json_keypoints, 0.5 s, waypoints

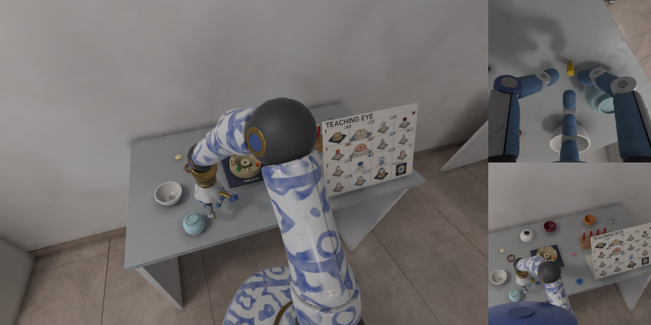R 440 228 69, 0 -1 -100, -51 86 0, 25, tips 0 -23 146, 17 9 146, -17 9 146. Base. Head -4 47. Camera 20 146 744, 68 -5 -73, -7 -100 0
{"arm": {"points": [440.4, 228.8, 188.6, 451.5, 208.6, 68.7, 428.4, 247.2, 68.5], "thumb": [0.0, -23.2, 145.5], "index": [16.7, 9.3, 145.5], "middle": [-16.8, 9.3, 145.5]}, "base": [0.0, 0.0, 0.000], "head": [-0.067, 0.821]}

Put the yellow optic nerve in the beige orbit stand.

{"arm": {"points": [439.1, 229.1, 168.6, 451.9, 206.6, 48.8, 426.2, 249.5, 48.5], "thumb": [0.0, -23.2, 146.5], "index": [20.2, 11.1, 146.1], "middle": [-20.3, 11.1, 146.1]}}
